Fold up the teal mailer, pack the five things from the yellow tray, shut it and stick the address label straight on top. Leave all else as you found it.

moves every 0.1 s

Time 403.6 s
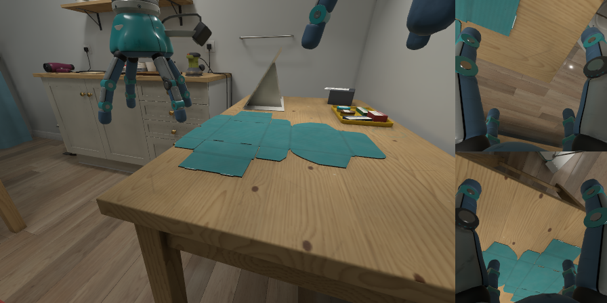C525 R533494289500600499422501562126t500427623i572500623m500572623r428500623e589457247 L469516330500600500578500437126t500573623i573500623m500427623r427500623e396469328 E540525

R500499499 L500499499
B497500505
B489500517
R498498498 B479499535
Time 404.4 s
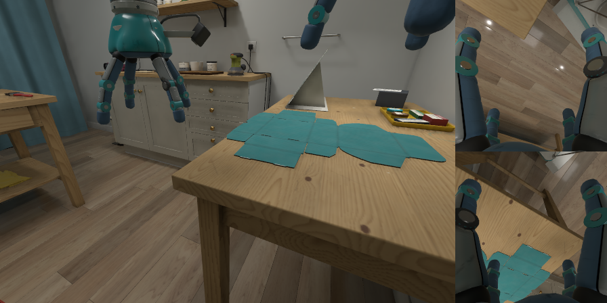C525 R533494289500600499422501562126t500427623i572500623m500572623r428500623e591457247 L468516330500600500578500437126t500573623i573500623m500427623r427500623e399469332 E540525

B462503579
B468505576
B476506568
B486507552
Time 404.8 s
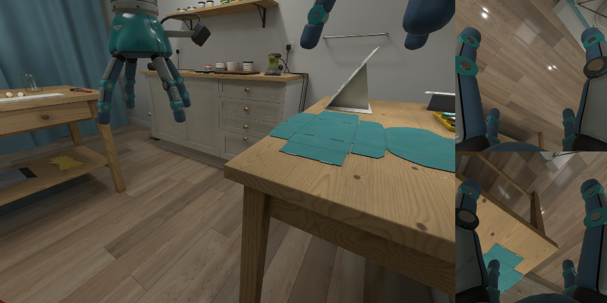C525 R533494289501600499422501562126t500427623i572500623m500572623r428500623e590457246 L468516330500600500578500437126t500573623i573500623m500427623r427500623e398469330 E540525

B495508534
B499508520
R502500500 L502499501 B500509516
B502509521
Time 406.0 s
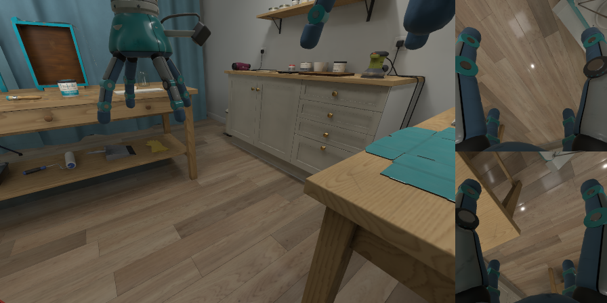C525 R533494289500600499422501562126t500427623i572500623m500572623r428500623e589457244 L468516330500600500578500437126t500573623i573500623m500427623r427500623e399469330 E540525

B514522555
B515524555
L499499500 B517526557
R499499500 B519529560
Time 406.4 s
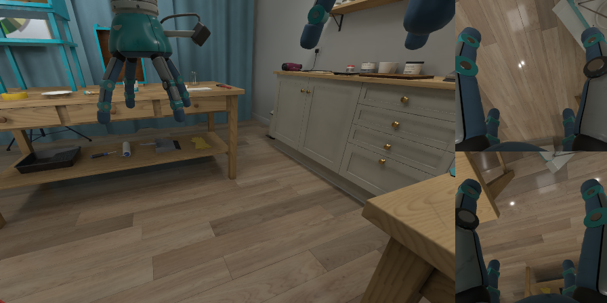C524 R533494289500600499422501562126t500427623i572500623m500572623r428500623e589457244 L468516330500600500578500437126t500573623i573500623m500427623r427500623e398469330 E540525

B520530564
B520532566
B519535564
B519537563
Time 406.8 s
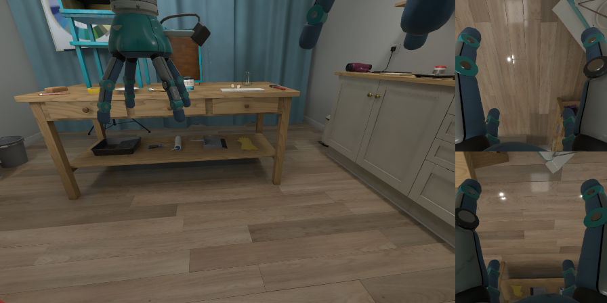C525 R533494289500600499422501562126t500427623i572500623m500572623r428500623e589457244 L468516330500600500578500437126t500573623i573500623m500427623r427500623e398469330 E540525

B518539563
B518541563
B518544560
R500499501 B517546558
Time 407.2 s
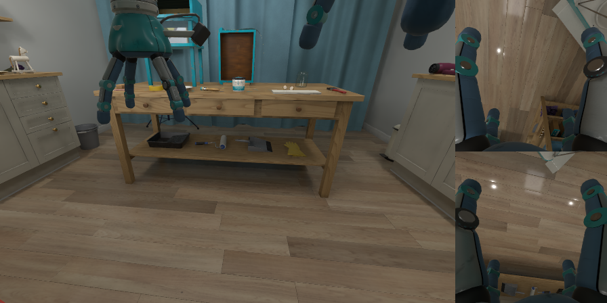C525 R533494289500600499422501562126t500427623i572500623m500572623r428500623e589457243 L468516330500600500578500437126t500573623i573500623m500427623r427500623e398469330 E540525

B516548556
B515550550
B513553546
B512554542
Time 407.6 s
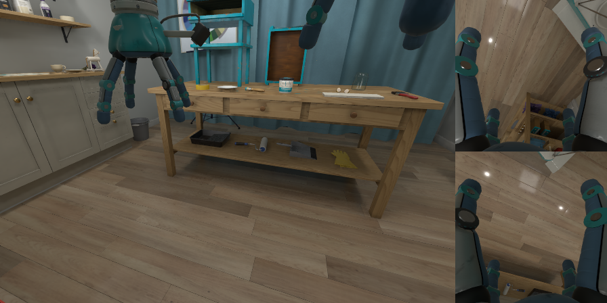C525 R533494289500600499422501562126t500427623i572500623m500572623r428500623e588457244 L468516330500600500578500437126t500573623i573500623m500427623r427500623e398469330 E540525

B511556536
B509558531
B507560525
B506562518
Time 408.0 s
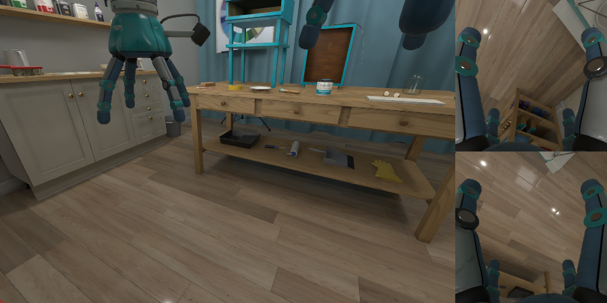C525 R533494289500600499422501562126t500427623i572500623m500572623r428500623e589457246 L468516330500600500578500437126t500573623i573500623m500427623r427500623e397469329 E540525

B504563512
B502564506
B501565499
L500498499 B500566491
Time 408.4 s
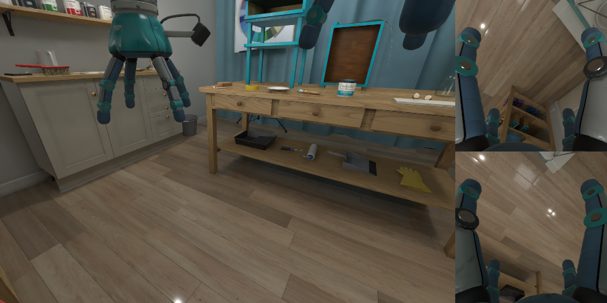C525 R533494289500600499422501562126t500427623i572500623m500572623r428500623e588457246 L468516330500600500578500437126t500573623i573500623m500427623r427500623e396468328 E540525

hold
R500499498 B499568478
B502567484
B509566480
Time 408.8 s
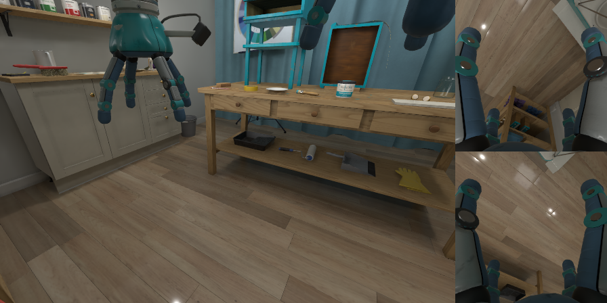C524 R533494289501600499422501562126t500427623i572500623m500572623r428500623e589457247 L468516330500600500578500437126t500573623i573500623m500427623r427500623e396469328 E540525

R501499502 B516566467
B522565458
L501499500 B528563450
B533561444
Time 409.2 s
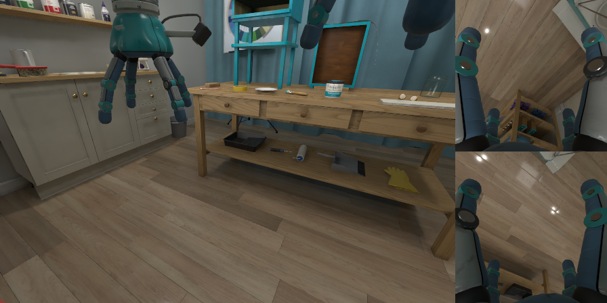C524 R533494289501600499422501562126t500427623i572500623m500572623r428500623e588457247 L469516331500600500578500437126t500573623i573500623m500427623r427500623e394469326 E540525

B538559439
B544557435
R501499500 B549554432
B553551429
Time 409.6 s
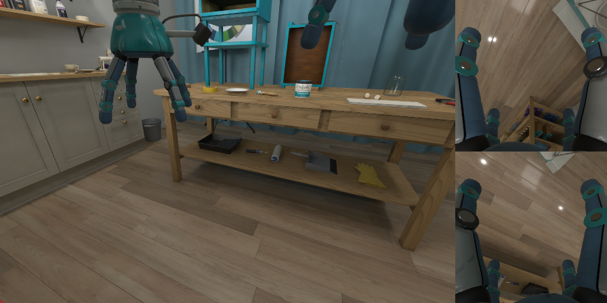C525 R533494289500600499422501562126t500427623i572500623m500572623r428500623e587457246 L469516331500600500578500437126t500573623i573500623m500427623r427500623e393469325 E540525

L501499500 B556548426
R500499499 B560545424
B564542422
B566538420
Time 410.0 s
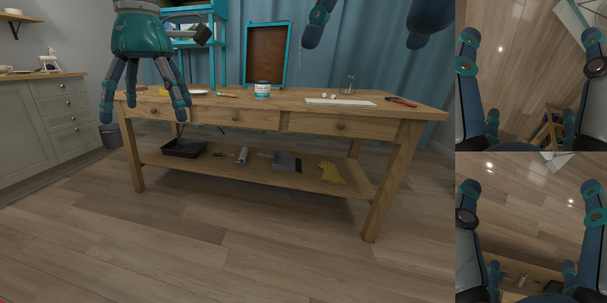C525 R533494289500600499422501562126t500427623i572500623m500572623r428500623e586457246 L469516331500600500578500437126t500573623i573500623m500427623r427500623e392469324 E540525

L501499500 B568535418
B570531420
B571528419
B571525419
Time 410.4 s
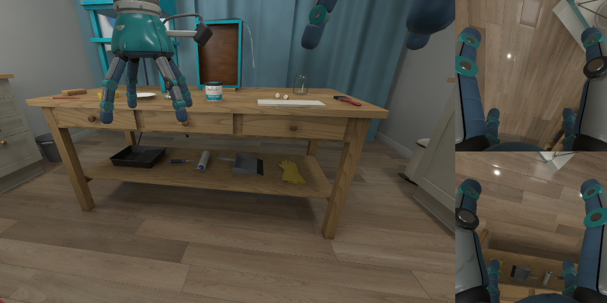C525 R533494289500600499422501562126t500427623i572500623m500572623r428500623e586457246 L469516331500600500578500437126t500573623i573500623m500427623r427500623e392469324 E540525

B571521419
R500499499 L500499499 B570518421
R501499499 B569514422
B568511424
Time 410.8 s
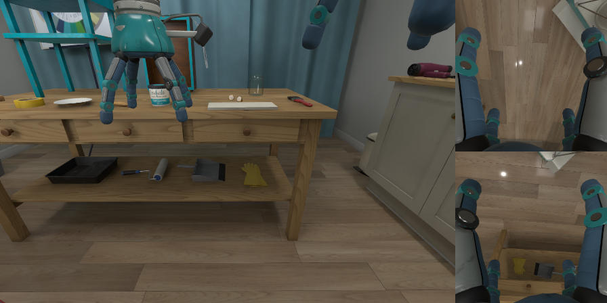C525 R534494289500600499422501562126t500427623i572500623m500572623r428500623e586457246 L469516330500600500578500437126t500573623i573500623m500427623r427500623e393470324 E540525

B565508426
B562505428
L499498498 B558503431
B554500435
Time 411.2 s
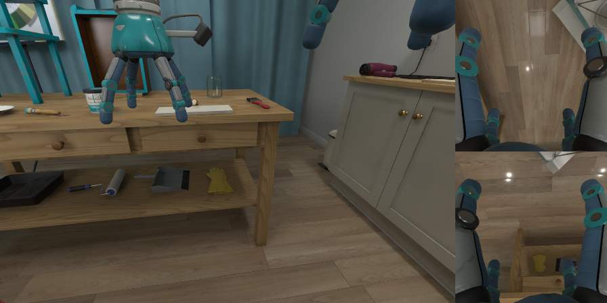C525 R534494289500600499422501562126t500427623i572500623m500572623r428500623e587457246 L469516330500600500578500437126t500573623i573500623m500427623r427500623e393469325 E540525

B550498441
B546497451
B540495462
B534494470
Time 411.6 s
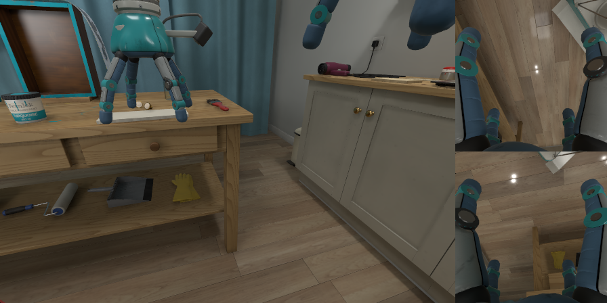C525 R534494289500600499422501562126t500427623i572500623m500572623r428500623e588457247 L469516330500600500578500437126t500573623i573500623m500427623r427500623e394469325 E540525

B527493483
R498498499 L498498498 B521492495
B514491502
B507491506
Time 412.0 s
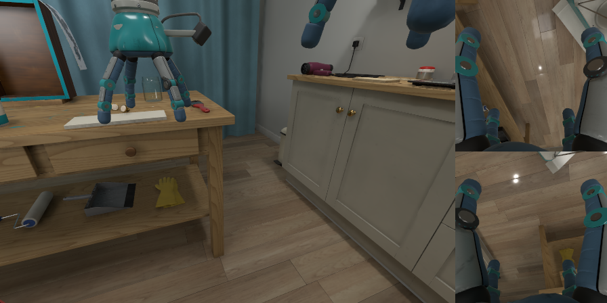C525 R533494289500600499422501562126t500427623i572500623m500572623r428500623e589457246 L468516330500600500578500437126t500573623i573500623m500427623r427500623e396469328 E540525

hold
L499499499
hold
hold
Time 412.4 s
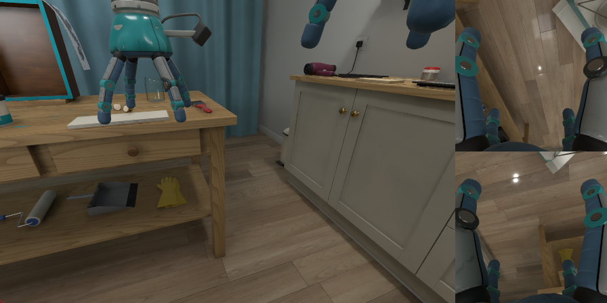C525 R533494289500600499422501562126t500427623i572500623m500572623r428500623e589457247 L468516330500600500578500437126t500573623i573500623m500427623r427500623e396469328 E540525

hold
hold
B500500500
B500500497
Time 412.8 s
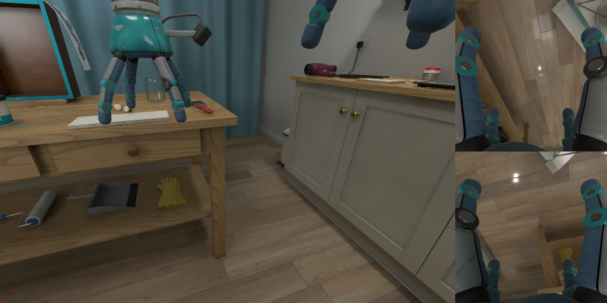C525 R533494289500600499422501562126t500427623i572500623m500572623r428500623e589457247 L469516330500600500578500437126t500573623i573500623m500427623r427500623e396469328 E540525

B500500491
B501500480
B502500470
B504499462
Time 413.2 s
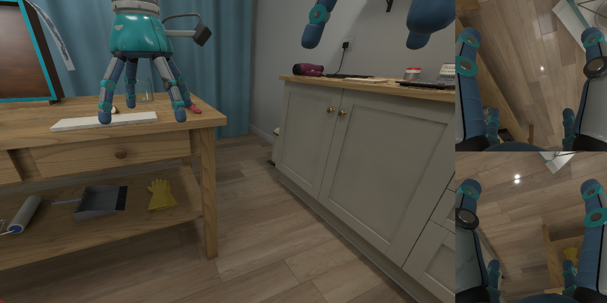C525 R533494289500600499422501562126t500427623i572500623m500572623r428500623e589457248 L469516330500600500578500437126t500573623i573500623m500427623r427500623e395469327 E540525

R501499500 L501499500 B505498455
B506497449
B507495445
R500499499 L500499500 B508493442
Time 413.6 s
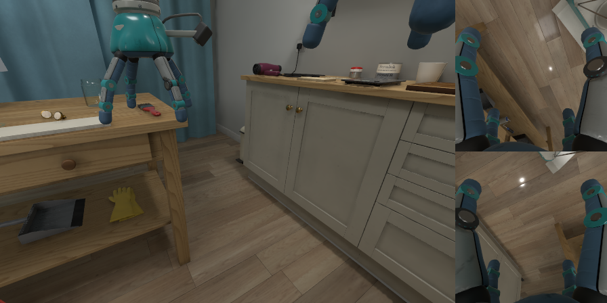C525 R533494289500600499422501562126t500427623i572500623m500572623r428500623e588457249 L469516330500600500578500437126t500573623i573500623m500427623r427500623e394469326 E540525

B508491438
B509489435
B509487434
L501499500 B508484434
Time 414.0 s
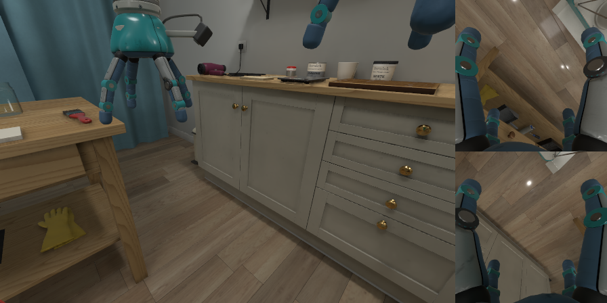C525 R534494289500600499422501562126t500427623i572500623m500572623r428500623e588457249 L469516330500600500578500437126t500573623i573500623m500427623r427500623e393469325 E540525

B508482435
B508479437
B509476439
B510473441
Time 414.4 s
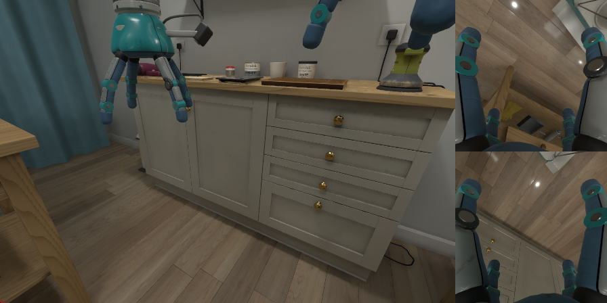C525 R534494289500600499422501562126t500427623i572500623m500572623r428500623e588457249 L469516330500600500578500437126t500573623i573500623m500427623r427500623e393470325 E540525

B510471442
B510468445
B511466451
R500499499 L500499499 B512464457
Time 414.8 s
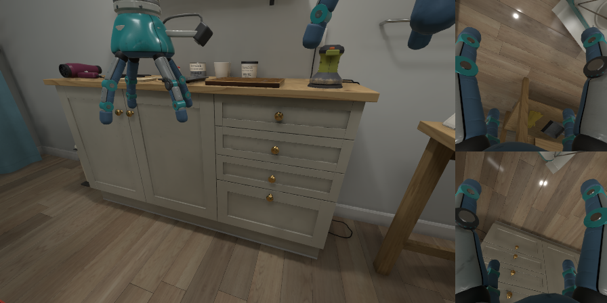C525 R534494289500600499422501562126t500427623i572500623m500572623r428500623e588457248 L469516330500600500578500437126t500573623i573500623m500427623r427500623e394470326 E540525

B513462461
B513460467
B512459474
B510457482
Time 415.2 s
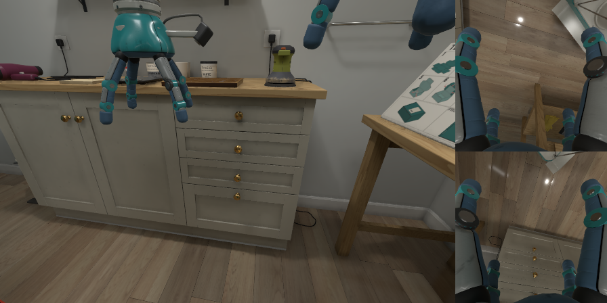C525 R534494288500600499422501562126t500427623i572500623m500572623r428500623e589457248 L469516330500600500578500437126t500573623i573500623m500427623r427500623e395470327 E540525

L498498499 B509456491
B508455500
R499498500 B506454508
R498498499 B504454513
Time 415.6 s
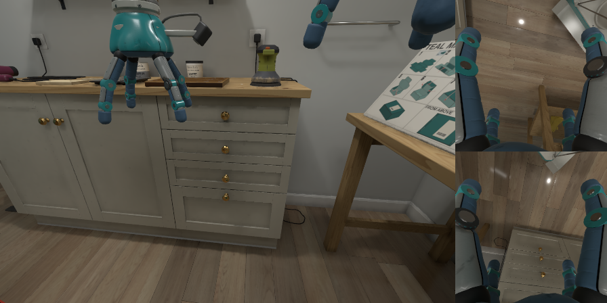C525 R534494289500600499422501562126t500427623i572500623m500572623r428500623e589457246 L469516330500600500578500437126t500573623i573500623m500427623r427500623e397469329 E540525

B504454505
B506454490
B509454482
B512454482
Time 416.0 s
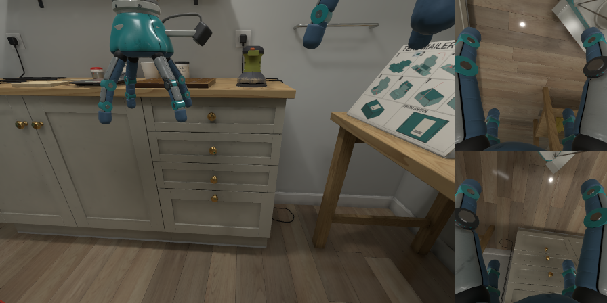C525 R534494289500600499422501562126t500427623i572500623m500572623r428500623e588457248 L469516330500600500578500437126t500573623i573500623m500427623r427500623e394469327 E540525

B514453478
L500499499 B517452473
B520451466
B521450457
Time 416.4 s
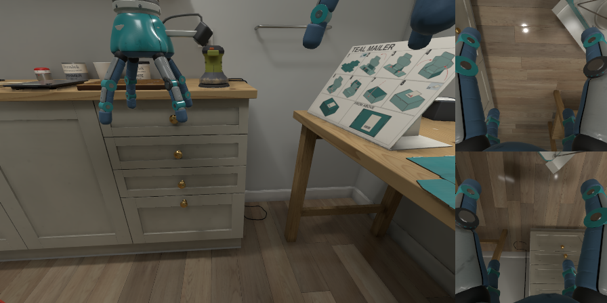C525 R534494289500600499422501562126t500427623i572500623m500572623r428500623e588457248 L469516330500600500578500437126t500573623i573500623m500427623r427500623e393469325 E540525

R501499500 L500499501 B523449451
B525447447
L501499500 B526445444
B526444440
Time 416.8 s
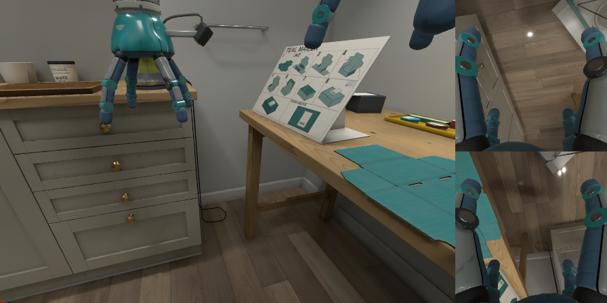C525 R534494289500600499422501562126t500427623i572500623m500572623r428500623e588457248 L469516330500600500578500437126t500573623i573500623m500427623r427500623e393470324 E540525

B527442439
R500499499 B527440439
B527438439
B526436441
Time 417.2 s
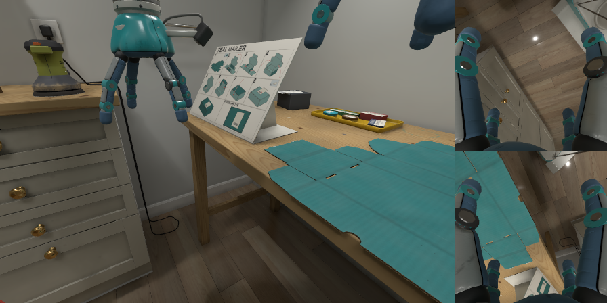C525 R534494288500600499422501562126t500427623i572500623m500572623r428500623e588457248 L469516330500600500578500437126t500573623i573500623m500427623r427500623e393470324 E540525

B525433443
L501499499 B524431448
B522429453
B520427458
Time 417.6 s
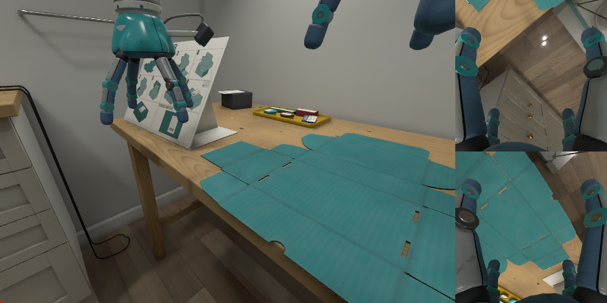C525 R534494288500600499422501562126t500427623i572500623m500572623r428500623e588457248 L469516330500600500578500437126t500573623i573500623m500427623r427500623e394470325 E540525

L499498499 B517425464
B514423471
B512421479
B509420488
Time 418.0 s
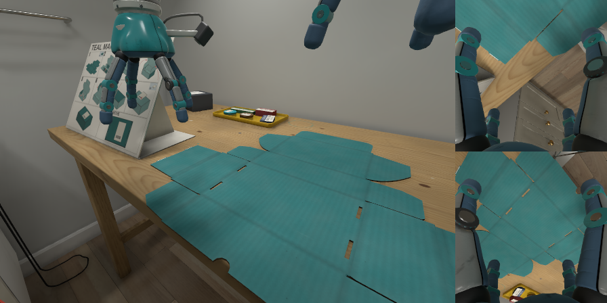C525 R534494288500600499422501562126t500427623i572500623m500572623r428500623e589457247 L469516330500600500578500437126t500573623i573500623m500427623r427500623e395470327 E540525

L499499500 B506419497
B503418506
B500417514
L497498497
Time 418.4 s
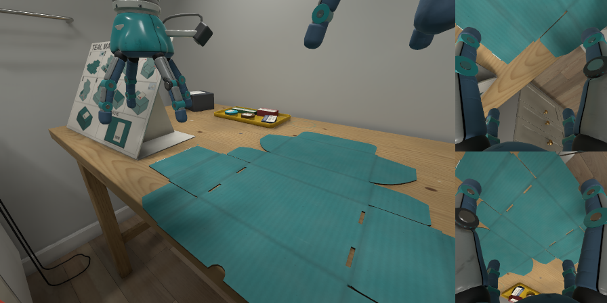C525 R534494288500600499422501562126t500427623i572500623m500572623r428500623e590457246 L469516330500600500578500437126t500573623i573500623m500427623r427500623e398470330 E540525

hold
R503499500 L503499500
hold
hold
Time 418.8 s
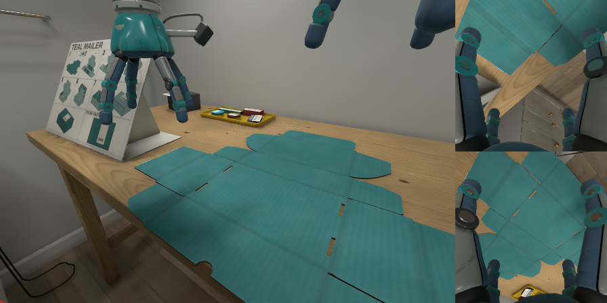C525 R534494288500600499422501562126t500427623i572500623m500572623r428500623e589457247 L469516330500600500578500437126t500573623i573500623m500427623r427500623e395470328 E540525

hold
hold
hold
hold
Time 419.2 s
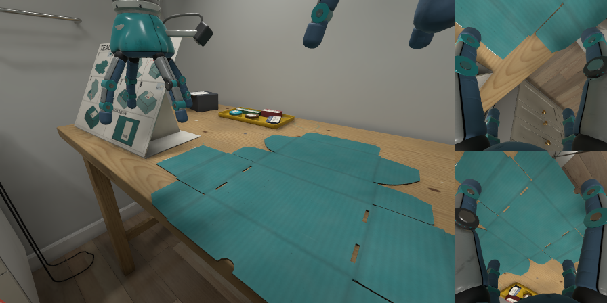C524 R534494288501600499422501562126t500427623i572500623m500572623r428500623e590457248 L469516330501600500578500437126t500573623i573500623m500427623r427500623e397470329 E540525

R503500501 B501500500 E498500
R500500501 L500499501 E483505
R492497500500499500500 L491498497500499499500 E455513
R494498500500498500500 L494498498 E423522
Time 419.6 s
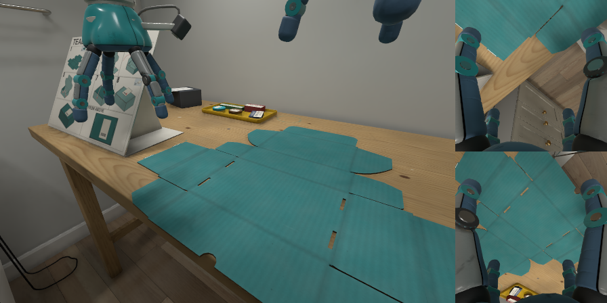C526 R526493292500600499415501553126t500427623i572500623m500572623r428500623e587456256 L458516326501600500584499446126t500573623i573500623m500427623r427500623e386468317 E534526

E402528
L500499500 E401528
R499498497 L500498499 E423522
R501498498500501500500 L502498500500501500500
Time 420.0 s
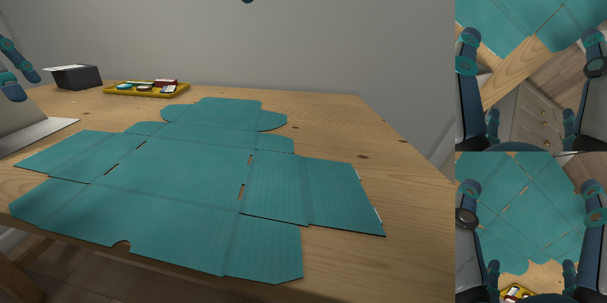C532 R500491297501600499401501517126t500427623i572500623m500572623r428500623e569454287 L424513303501600500598499482126t500573623i573500623m500427623r427500623e361465268 E512533

R502499501 L502499502
hold
hold
R501498498
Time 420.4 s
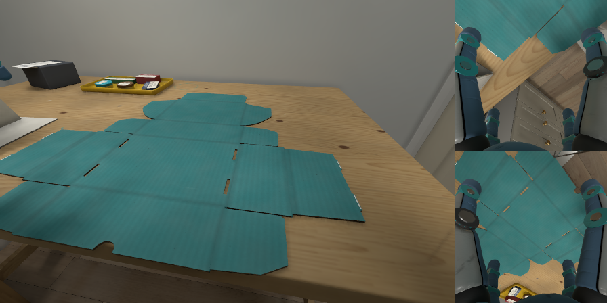C533 R498491297501600499401501514126t500427623i572500623m500572623r428500623e567454289 L421513301501600500599499485126t500573623i573500623m500427623r427500623e359466263 E509533

hold
hold
R501499499 L502499499 B496502500
B484502500
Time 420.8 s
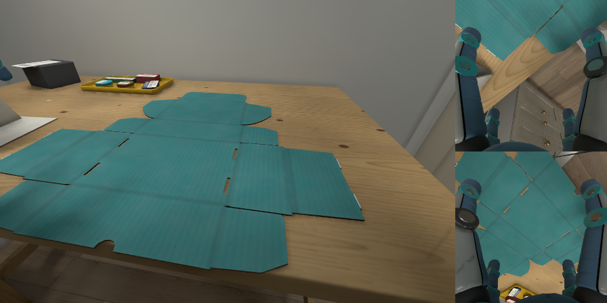C533 R498491297501600499401501514126t500427623i572500623m500572623r428500623e567453290 L422513300501600500599499485126t500573623i573500623m500427623r427500623e360466263 E509533

R500498498501500500500 B470502500
B461501501
B461501502
B470501502
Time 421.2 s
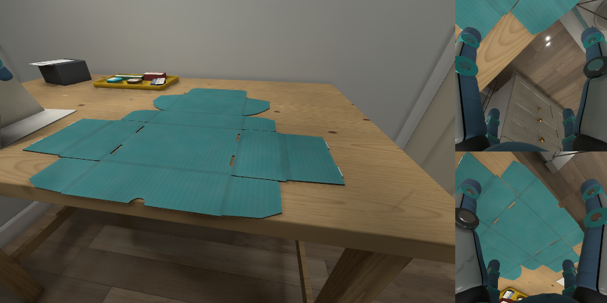C533 R498490297501600500401501514126t500427623i572500623m500572623r428500623e568454292 L422513300501600500599499485126t500573623i573500623m500427623r427500623e360466265 E509533

hold
R501500502
hold
hold
